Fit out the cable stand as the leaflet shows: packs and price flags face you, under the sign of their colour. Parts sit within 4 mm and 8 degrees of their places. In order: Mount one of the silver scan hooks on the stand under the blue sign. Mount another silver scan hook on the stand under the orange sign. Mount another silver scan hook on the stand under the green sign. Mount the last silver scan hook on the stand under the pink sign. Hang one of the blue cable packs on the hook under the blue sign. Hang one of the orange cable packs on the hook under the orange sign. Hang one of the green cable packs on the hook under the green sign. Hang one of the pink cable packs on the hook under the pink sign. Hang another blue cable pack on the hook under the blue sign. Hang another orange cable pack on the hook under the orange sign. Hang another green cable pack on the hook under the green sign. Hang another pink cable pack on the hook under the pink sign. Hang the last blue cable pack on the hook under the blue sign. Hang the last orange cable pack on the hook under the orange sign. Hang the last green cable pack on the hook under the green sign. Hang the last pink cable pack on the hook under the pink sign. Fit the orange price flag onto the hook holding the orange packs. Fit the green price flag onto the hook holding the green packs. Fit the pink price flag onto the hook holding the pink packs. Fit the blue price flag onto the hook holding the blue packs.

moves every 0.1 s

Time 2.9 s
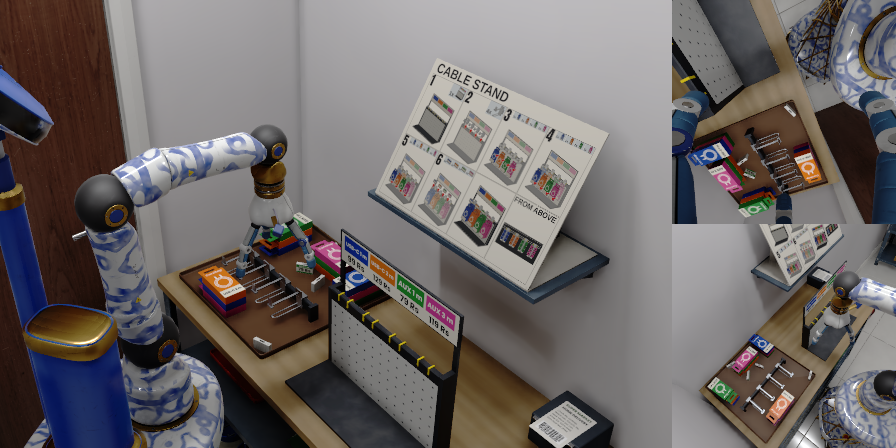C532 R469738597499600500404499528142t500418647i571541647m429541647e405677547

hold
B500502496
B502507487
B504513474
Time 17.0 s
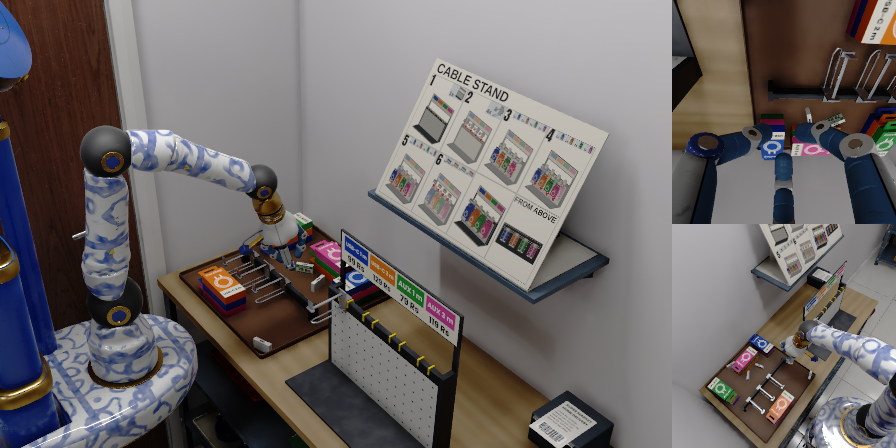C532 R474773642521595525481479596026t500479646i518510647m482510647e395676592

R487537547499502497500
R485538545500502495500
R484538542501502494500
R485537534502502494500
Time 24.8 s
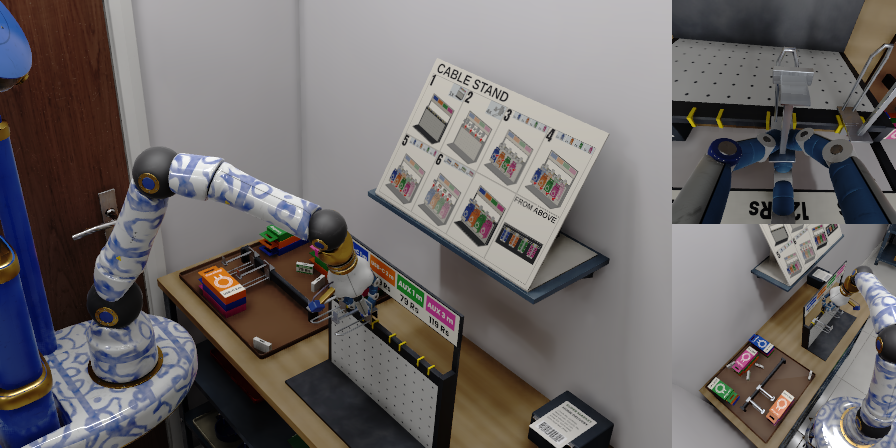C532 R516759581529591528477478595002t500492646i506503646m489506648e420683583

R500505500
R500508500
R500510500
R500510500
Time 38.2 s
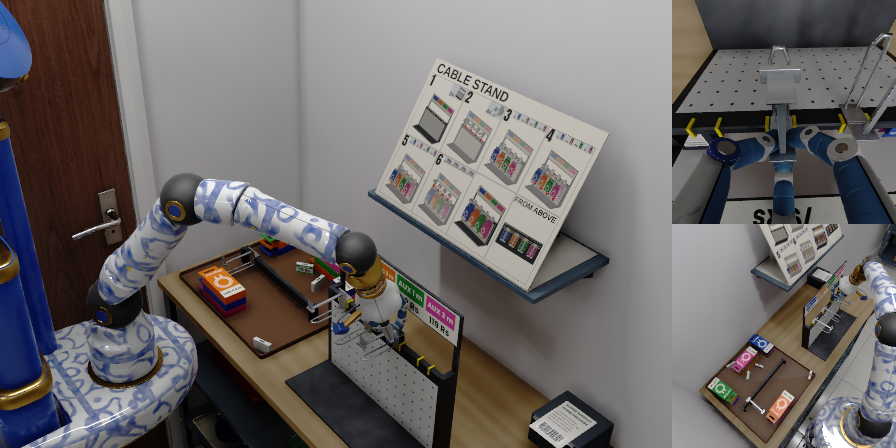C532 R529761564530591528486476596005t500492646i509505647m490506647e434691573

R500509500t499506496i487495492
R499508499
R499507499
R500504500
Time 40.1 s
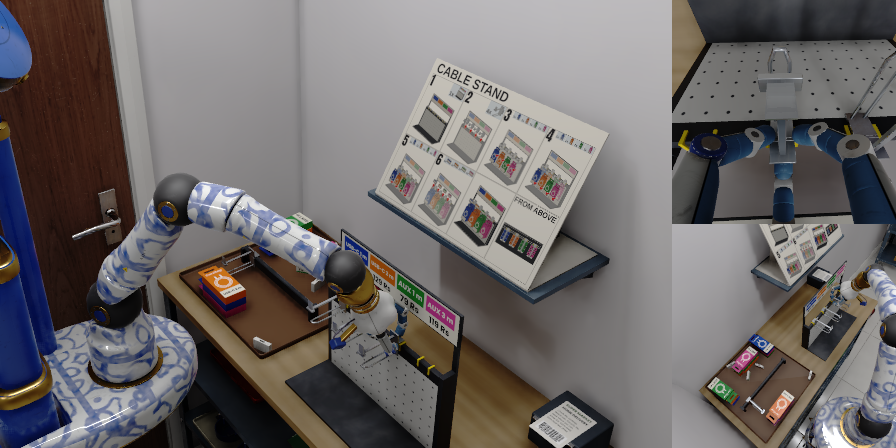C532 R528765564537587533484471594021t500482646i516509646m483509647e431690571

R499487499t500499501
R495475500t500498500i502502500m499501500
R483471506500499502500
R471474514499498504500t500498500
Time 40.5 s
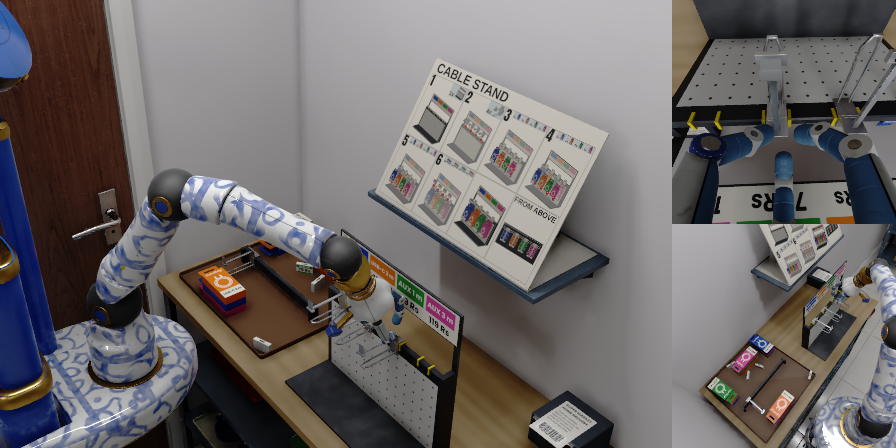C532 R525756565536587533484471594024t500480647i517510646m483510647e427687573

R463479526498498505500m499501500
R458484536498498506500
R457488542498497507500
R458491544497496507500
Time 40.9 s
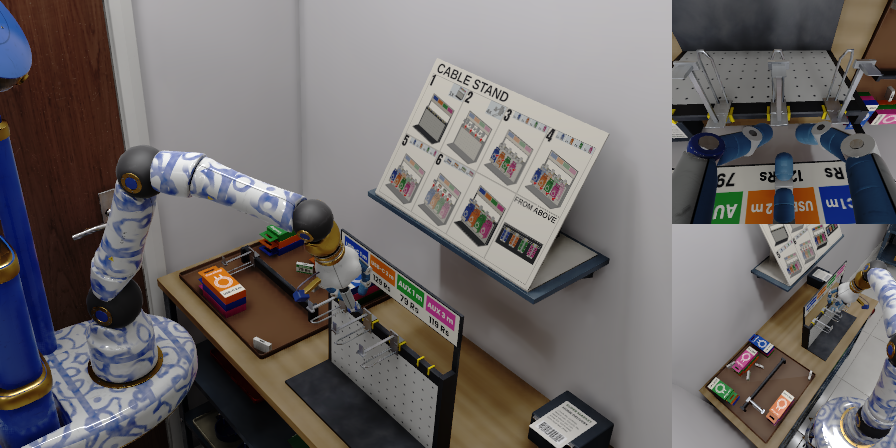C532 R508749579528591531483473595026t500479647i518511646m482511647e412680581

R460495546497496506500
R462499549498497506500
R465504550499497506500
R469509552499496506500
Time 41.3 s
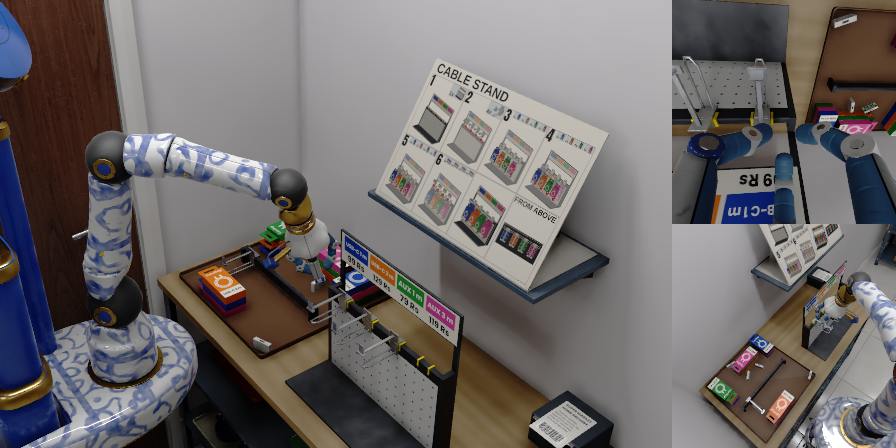C532 R491748599520594529481475595026t500479647i518511646m482511647e398677587

R472514552498496506500
R475517552499497505500
R479519551499498504500
R481520551499499504500
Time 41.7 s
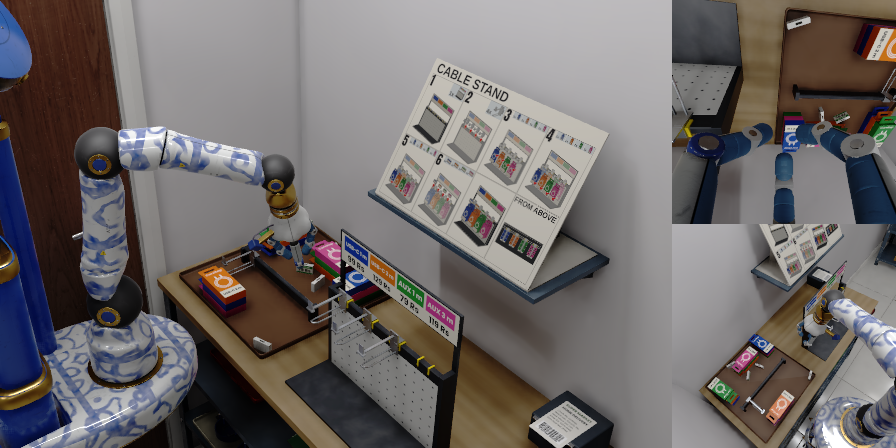C532 R479755622512596526479477595026t500479647i518511646m482511647e394676590

R483522550500499503500
R483523549500499502500
R483523549
R483523549500500500500
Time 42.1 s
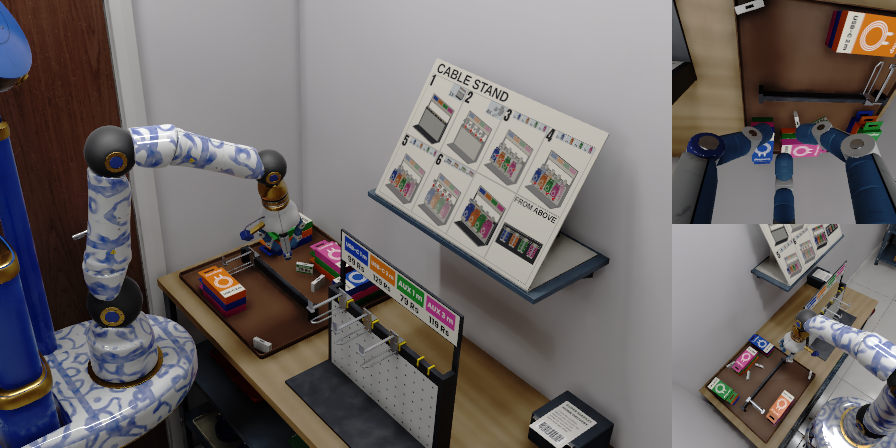C532 R471765643509596525479477595026t500479647i518511646m482511647e398677592

R482524548
R481524548500501499500
R480524547500501497500
R479524546501502496500
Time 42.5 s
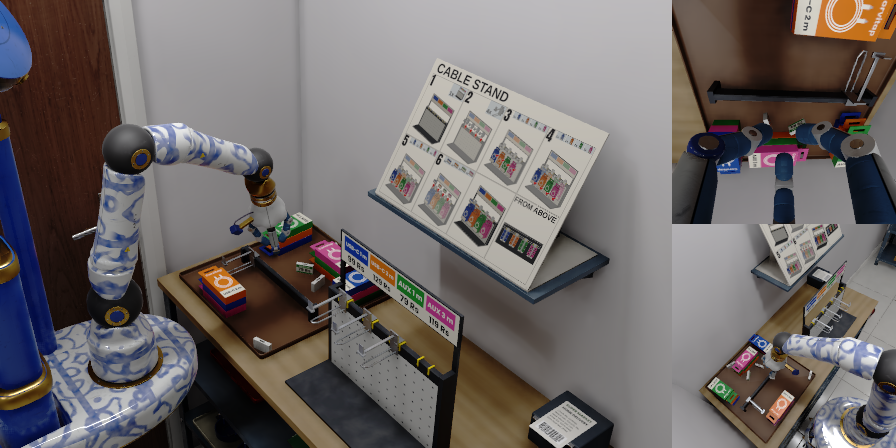C532 R463776664511597523479479596026t500479647i518511646m482511647e405678598

R476523546502502495500
R474524546502502494500
R471525544502503493500
R470526541502504492500
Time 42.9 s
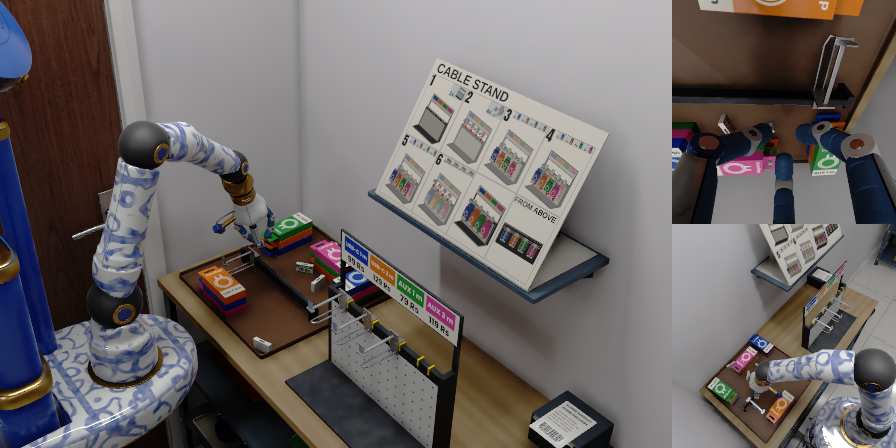C532 R452787683519595524481480596026t500479647i518511646m482511647e409681608

R474526532502504491500
R479524523502504491500
R488514513501502494500
R496504504
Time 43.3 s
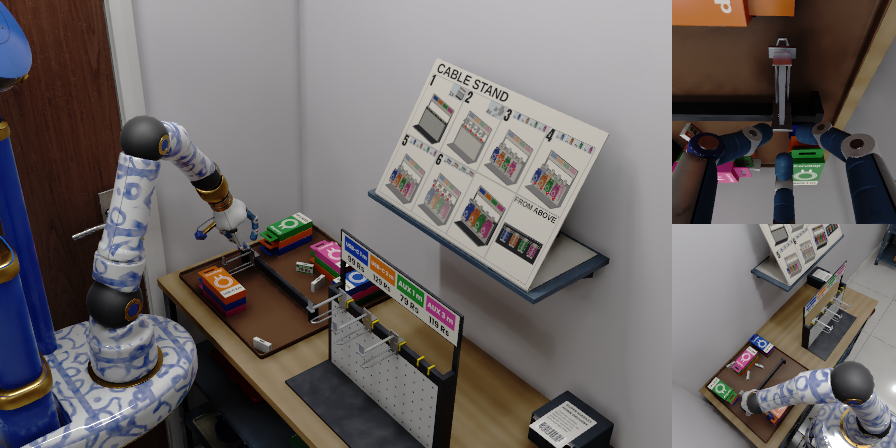C532 R443796694531592524483481597026t500479647i518511646m482511647e406684620

hold
hold
R501500500
hold
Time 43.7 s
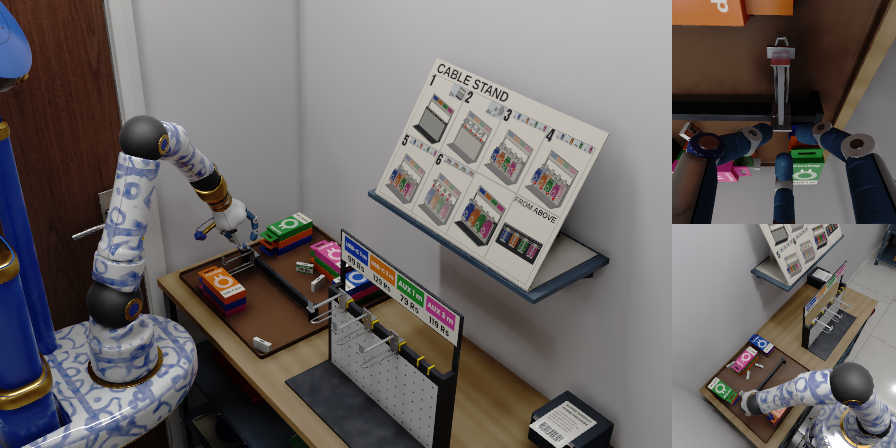C532 R443797694531592524483480597026t500479647i518511646m482511647e406684620

R502500500
R502501499
hold
hold
hold
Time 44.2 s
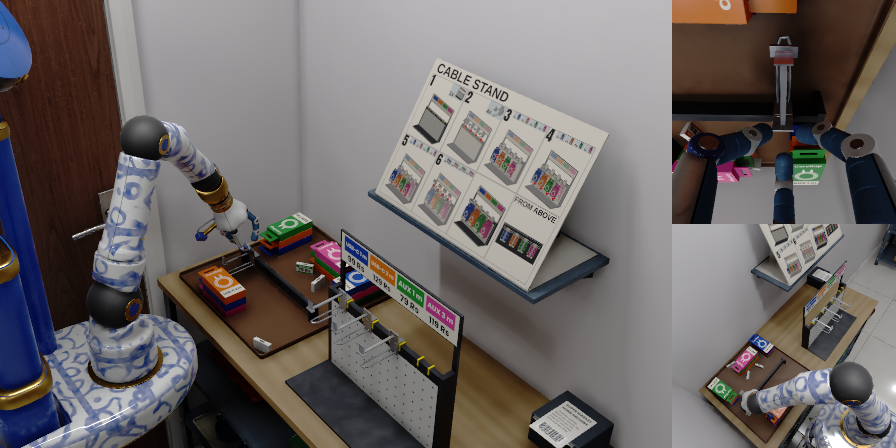C532 R443797694531592524483480597026t500479647i518511646m482511647e406685620

R502506501
R504513502
R503514502
R501512501
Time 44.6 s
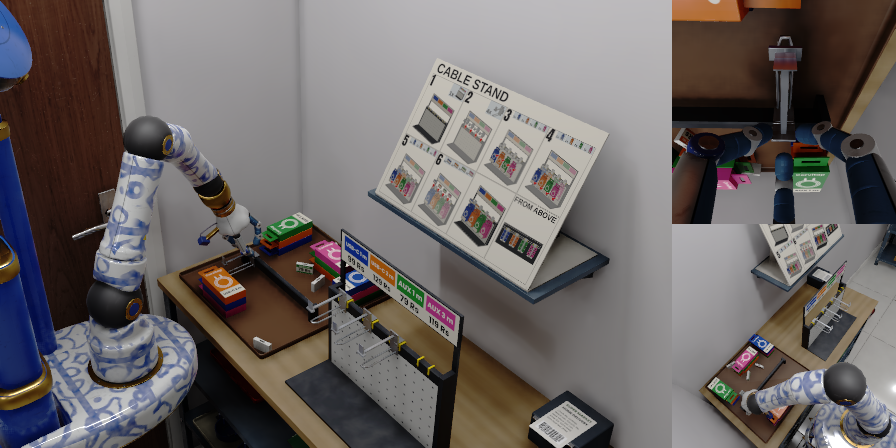C532 R444801694531592524483480597026t500479647i518511646m482511647e408686623

R500511500
R500511500
hold
R499502500
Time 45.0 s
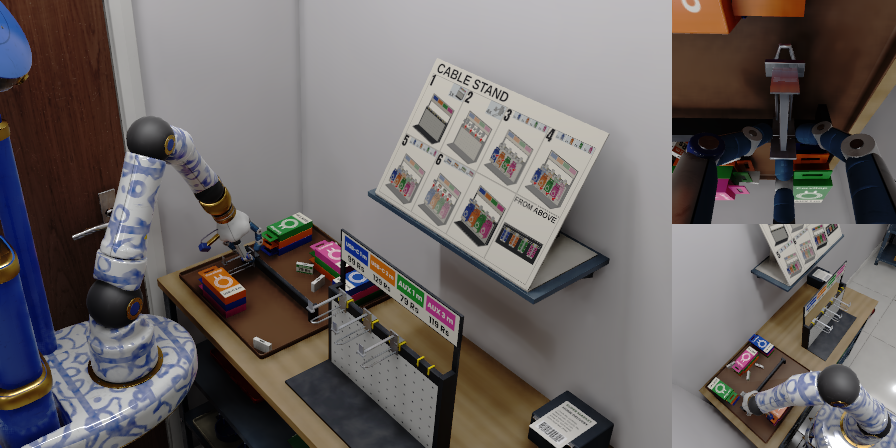C532 R444805694531592524483480597026t500479647i518511646m482511647e408688626

hold
Rt500503500i499499500m503498500
Rt500505500i497497500m505497500
Rt500505500
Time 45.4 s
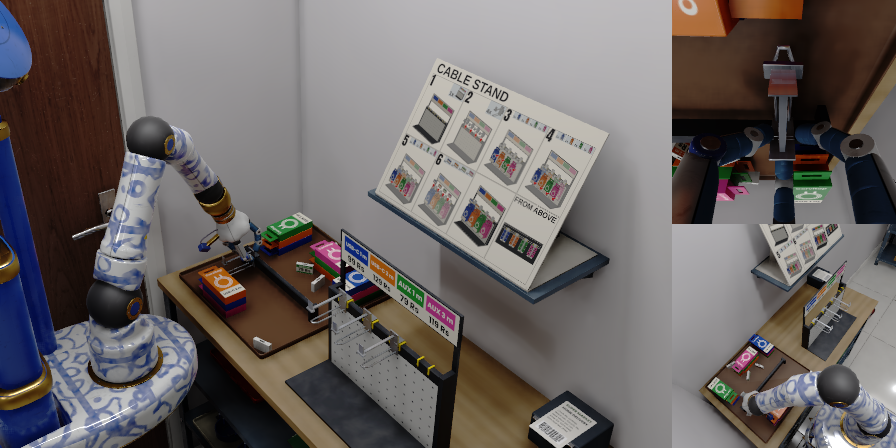C532 R444805694531592524483480597022t500481647i517510646m484510647e408688626

Rt500505500i496498500m505497500
Rt500505500i496498500m505497500
Rt500505500i496498500m505497500
Rt500505500i496498500m505497499
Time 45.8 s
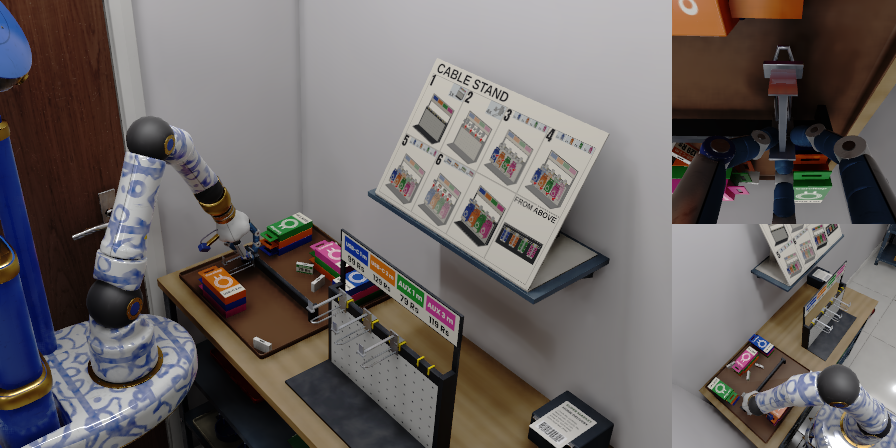C532 R444805694531592524483480597011t500488647i513507646m489507647e408688626

Rt500505500i496498500m501499499
Rt500505500i496498500m500500499
Rt500501499i496498500
Ri496497500
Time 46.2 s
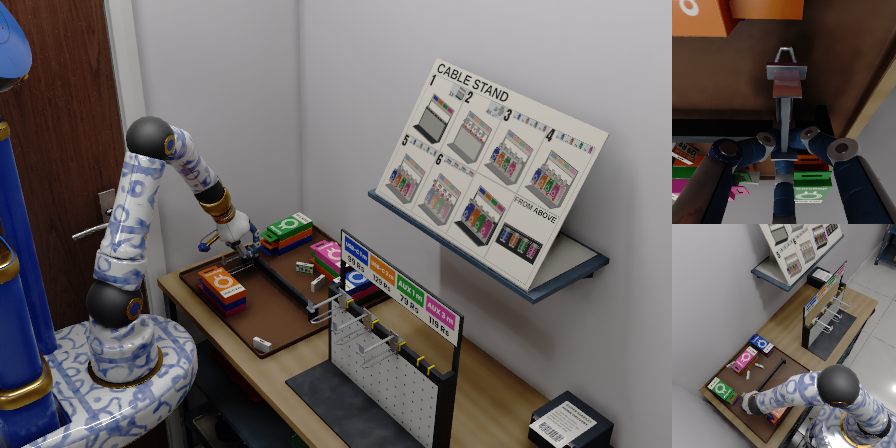C532 R444805694531592524483480597006t500492647i509505647m488507647e408688626

Ri496497500
Rm502499499
Rt500504499i495498497m506496497
Rt500508497i491496494m510494495
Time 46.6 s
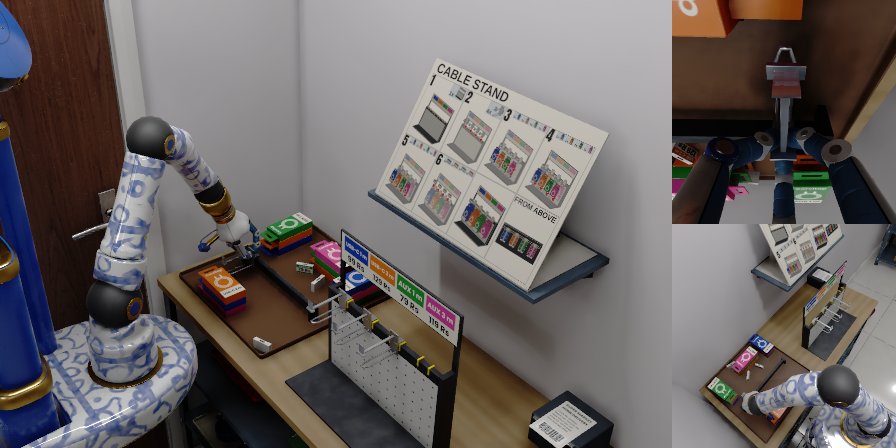C532 R444805694531592524483480597005t500490646i507503647m488507647e408688626

Rt500510496i489495492m513493493
R501498500t500507496i491496494m510494494
R501489500t500505497i493498496m508495495
R500479500m509495495
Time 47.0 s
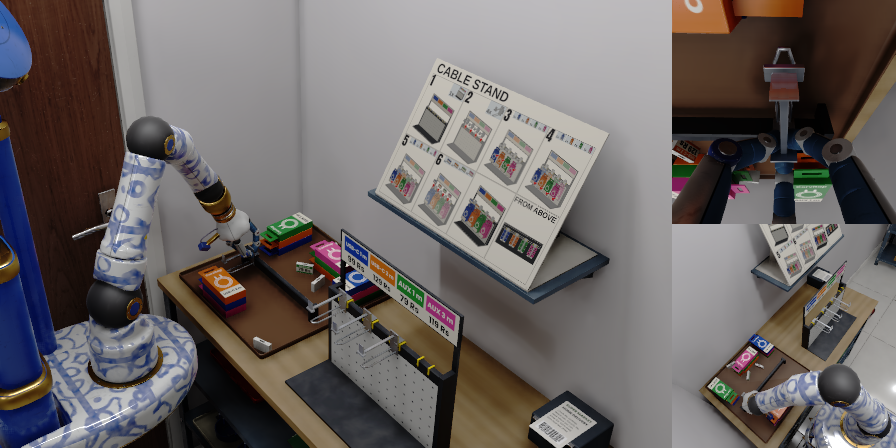C532 R444804694531592524483480597002t500493646i506501646m489507647e408687625

R500475499i492499496m510494494
R500477500t500506497i491498495m511493494
R500486500t500507497i490498495
Rt500504498i494500497m508495496
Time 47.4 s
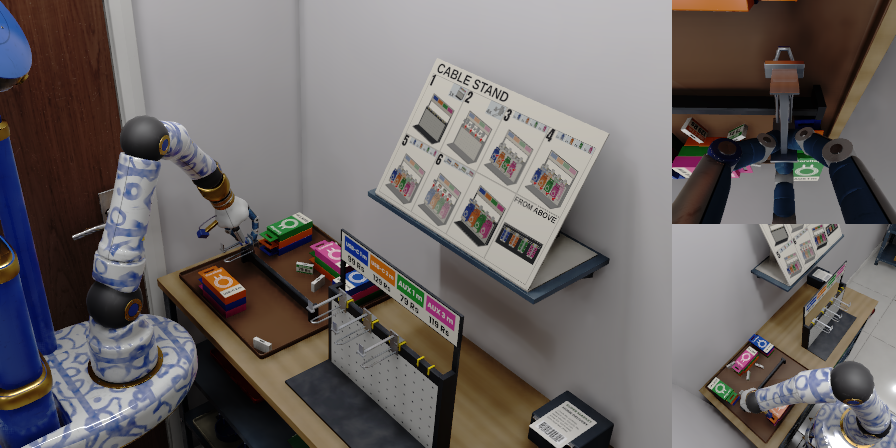C532 R444795694532592524483480597001t500493646i506502646m489506646e406684620

hold
hold
Ri493500497
hold
R499499501
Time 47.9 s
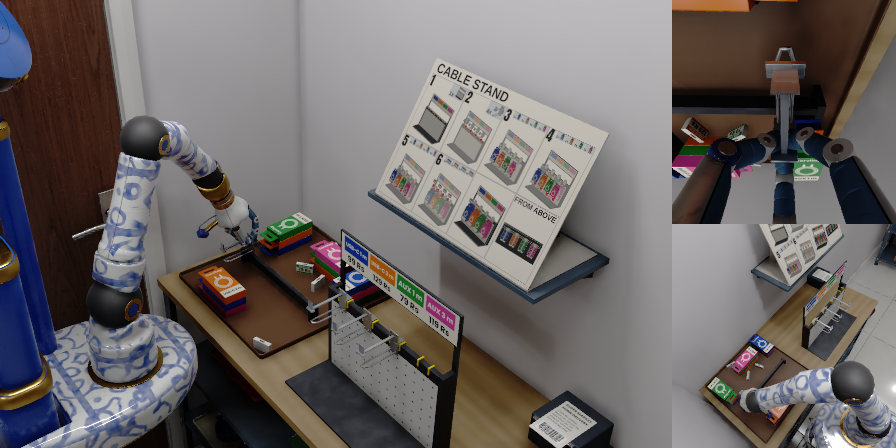C532 R444795694532592524483480597002t500493646i507502646m489507647e406684619

hold
hold
hold
R510488491498500504500
R521475481497499508500
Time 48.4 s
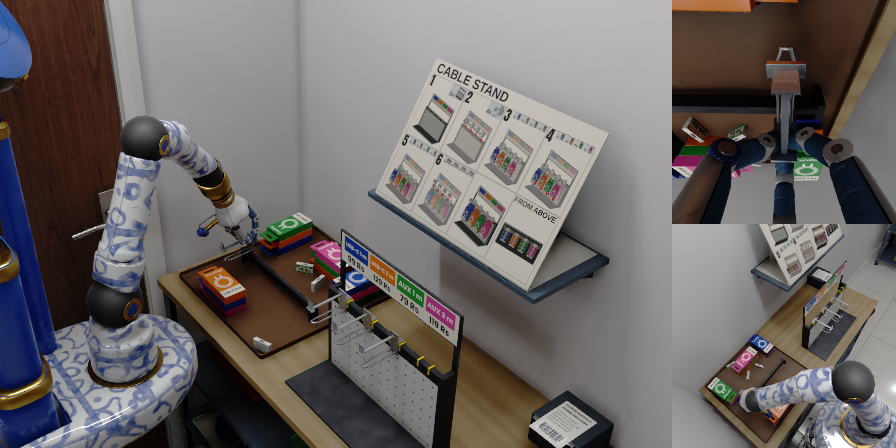C532 R445793693530593523484481597002t500493646i507502646m489507647e407684618

R528468472497498510500t500505497m510493494
R529466467496498510500t500506497i491500497m511493494
R529466463497498510500t500507496i491499496m512492493
R528467460497498509500
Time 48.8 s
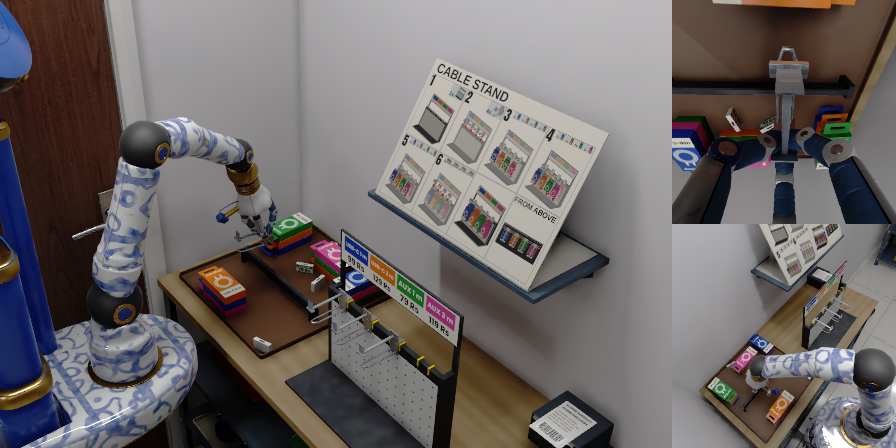C532 R457779680515597520484483597001t500493645i506502646m489507646e409681605

R526468459498498507500
R524469458498498506500i491500496m512493493
R523469456499499505500
R521471456499499504500
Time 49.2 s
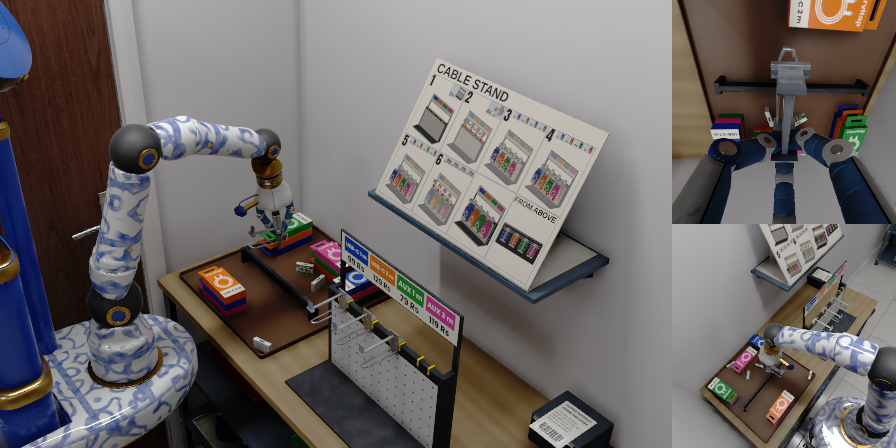C532 R468765662506598518483483597001t500493645i506502646m489507646e406678598

R518474459499499503500
R517476461500499502500
R517476458500500502500
R518474452
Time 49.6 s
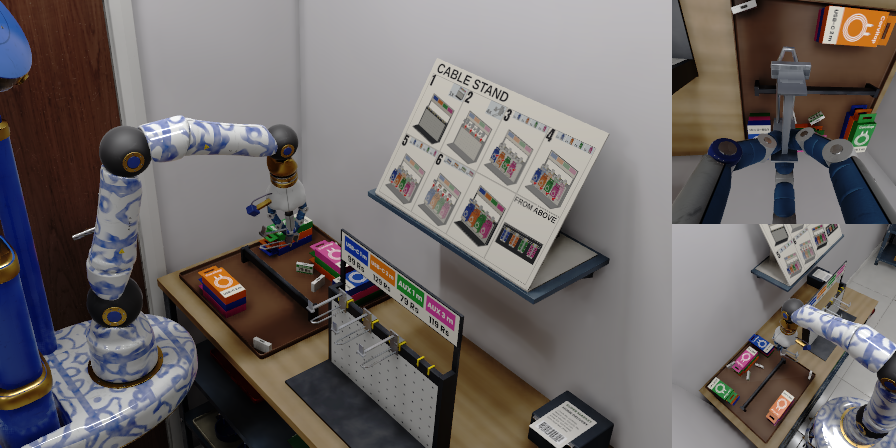C532 R475754644503598519482482597001t500493645i506502646m489507646e403678594

R518475450500500500500
R518477450
R516479453500501499500
R516482455500501498500
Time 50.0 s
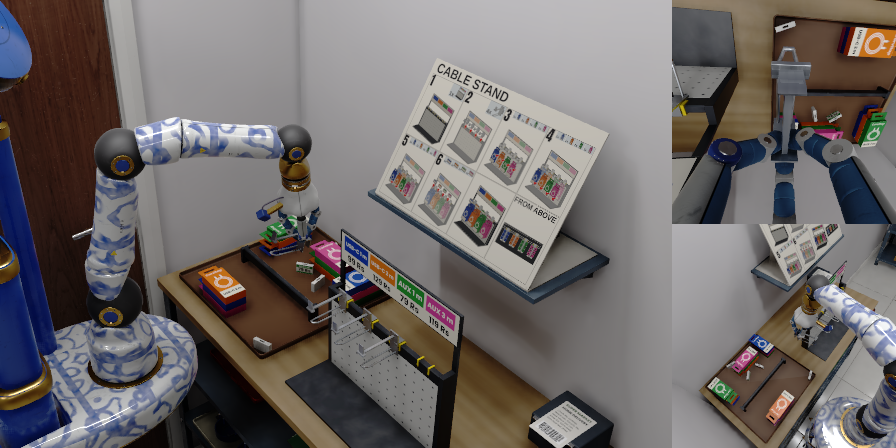C532 R483744623503598520482481597001t500493645i506502646m489507646e402677590

R517483453500501498500
R520485450500501498500
R523488449500502496500
R525491448499502495500
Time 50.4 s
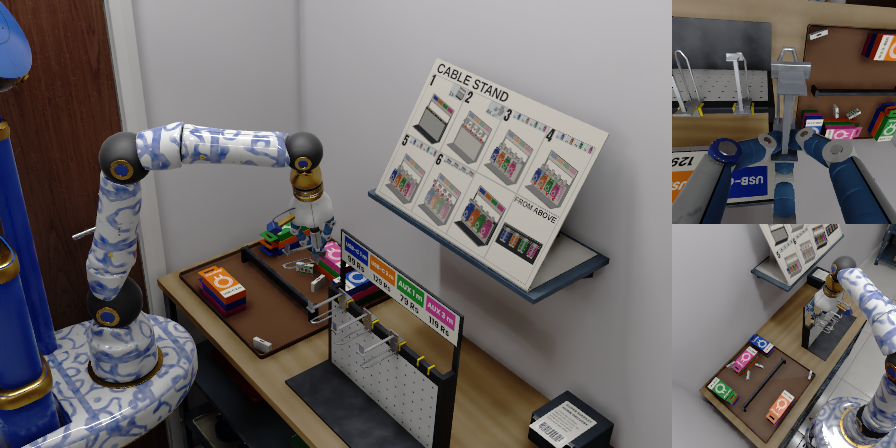C532 R492737602508597521483480597001t500493645i506502646m489507646e405678587

R526494448499502495500
R528498449499502496500
R530502450499502495500
R532505451499502494500
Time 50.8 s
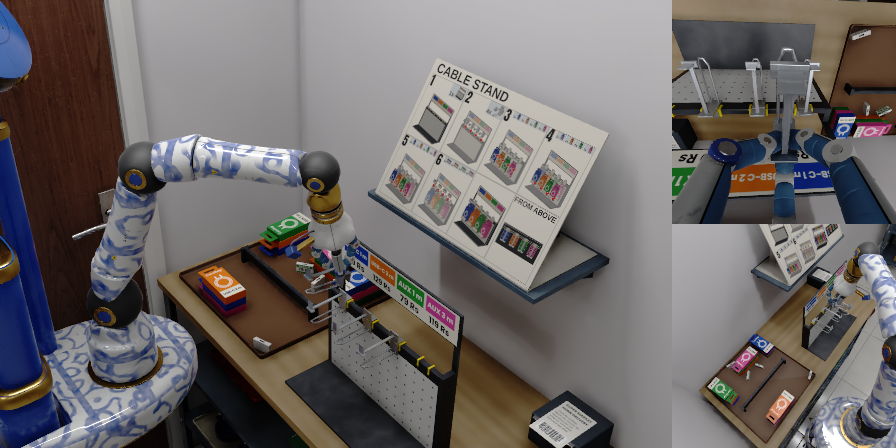C532 R505736579515597521484482597001t500493645i506502646m489507646e415681582

R533508452499502494500i491501496m513493492e527513479
R534511454499502494500
R534515457499501494500
R534520461499501495500
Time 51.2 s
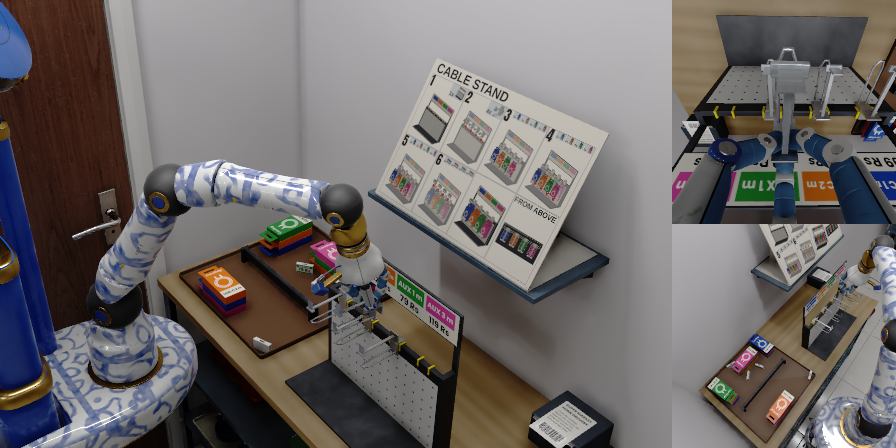C532 R520741559523595519485484598001t500494645i506503646m490507646e428688573

R534525467500501496500
R533528472500501496500
R531530479
R527528486500500498500
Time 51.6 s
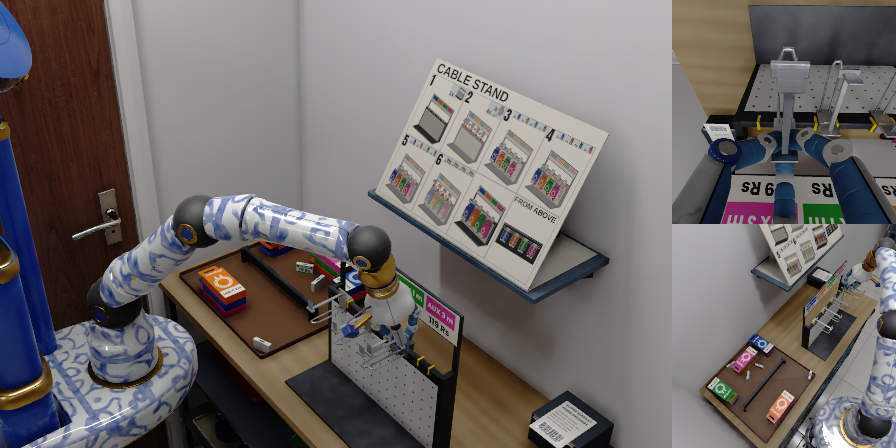C532 R534753546527594519485484598001t500494645i506503646m490507646e442699565

R517518494
hold
R500499501t500505498i492501497m512494494
Rt500504499i494501498m510495495
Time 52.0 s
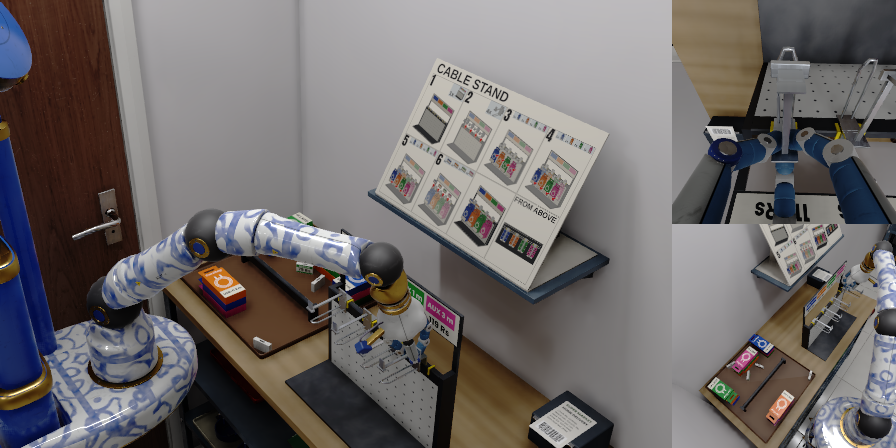C532 R538757544528594520485484598001t500494645i506503646m490507646e445703563

R501500501
R505501503501499500500t500504498
R508503505502497501500i493500497
R509503505
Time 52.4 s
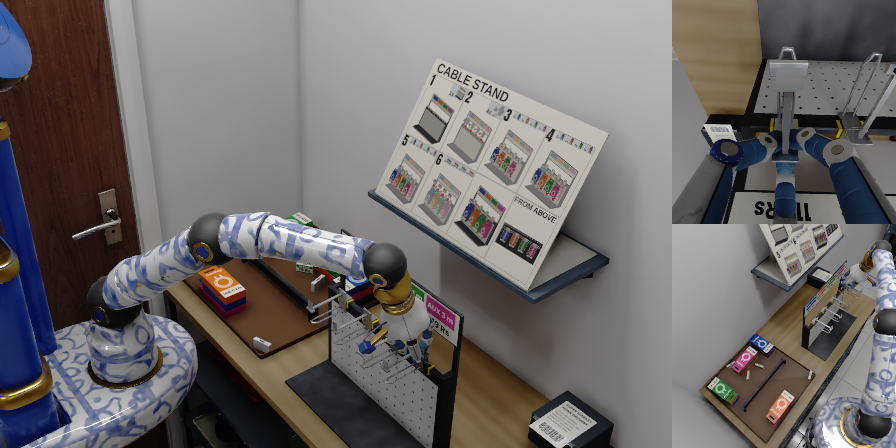C532 R540758545527594521483483597002t500494646i507503646m490508646e448706562

R507502505
R504501504
R502501501
R500504500
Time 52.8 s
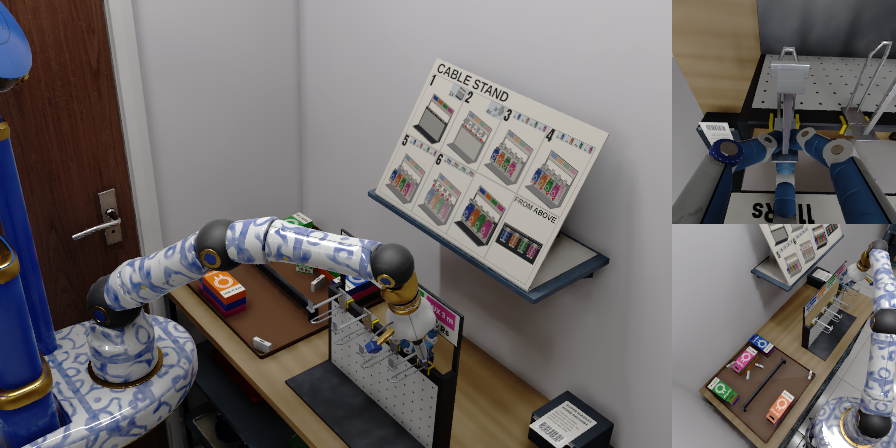C532 R542759547526594522482482597002t500494646i507503646m490508646e450709562

R500507500
R500509500
R500509500
R500508500
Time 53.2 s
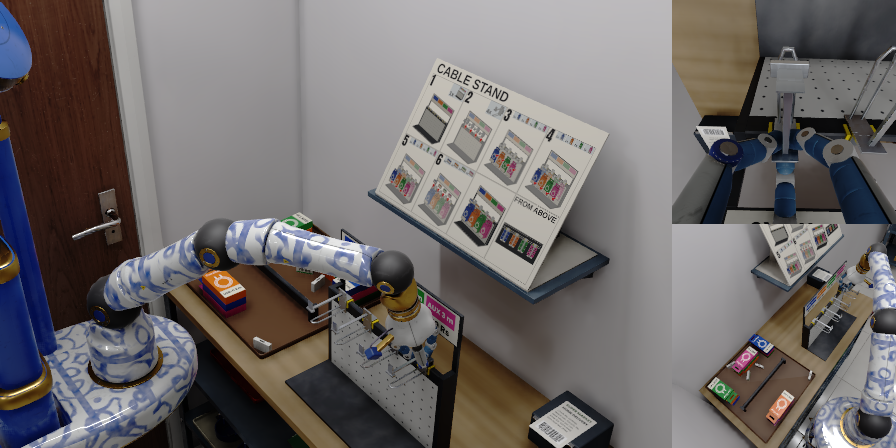C532 R542762547526594522482482597002t500494646i507503646m490508646e449708562

R499507500
R499504500
hold
hold
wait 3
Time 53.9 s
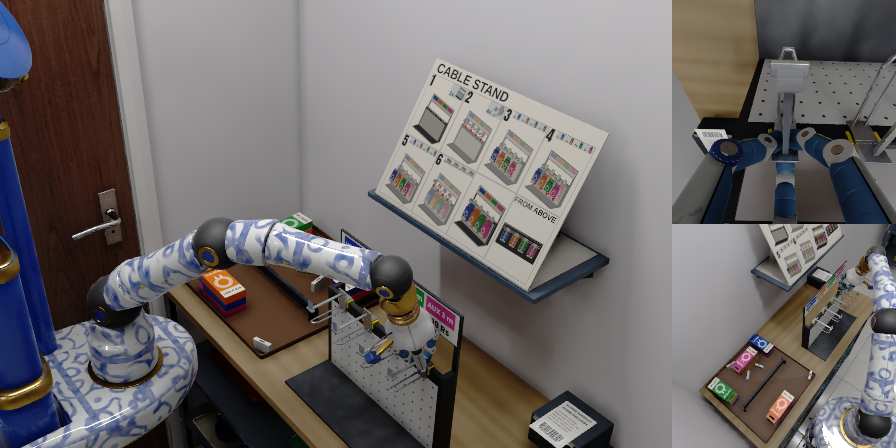C532 R542764547527594522482482597002t500494646i507503646m490508646e449707562

R499500499
hold
hold
R500500499501500499500t500503498i494499497m508495496
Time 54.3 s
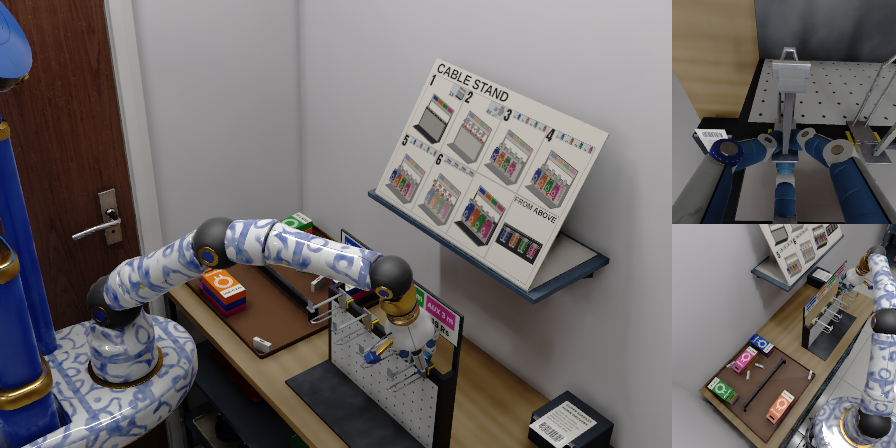C532 R542764547527594522482482597002t500494646i507504646m490508646e449707562

R499500499502500497500t500501499i498500499m503498498
R499501499503500496500t500499500i501500500m499500500
R499501499503500497500t500499500i501501500m499501500
R499500499503500497500t500498500i502501500m499501500
